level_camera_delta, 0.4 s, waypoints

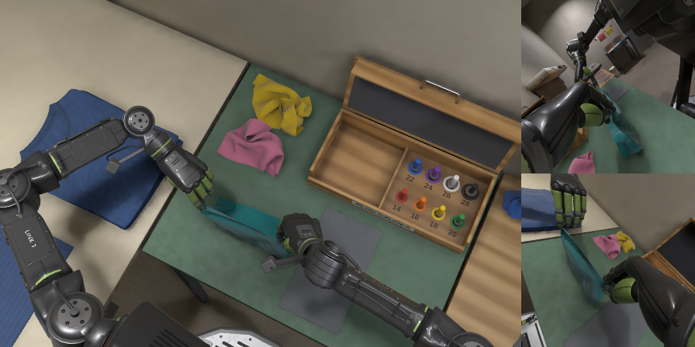R -7 1381 352, -25 97 -3, -12 0 99, 0, tips 16 47 123, 24 55 127, 5 49 125, -13 47 122, -28 49 110. L -200 1381 449, 31 90 -30, -66 43 62, 0, tips 14 -56 120, 24 -56 127, 5 -39 121, -13 -47 122, -27 -49 109. Base. Camera 2371, -4 94 35, 100 4 0

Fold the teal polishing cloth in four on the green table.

R487522475500494501501t504529483i495477490m500491495r500500500l500501500 L487521475500497500500t505477486i495525488m501502499r500499500l500499500
